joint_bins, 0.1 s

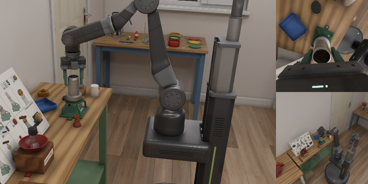R joints -6 25 86 0 69 -109, 521 -20 158, 0 0 -100, -91 -42 0, 62. Torso joints 367. Base. Camera 89 1390 737, 8 -92 -39, -99 -11 5

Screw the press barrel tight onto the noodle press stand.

128 128 128 128 128 128 54 128 128 128 128
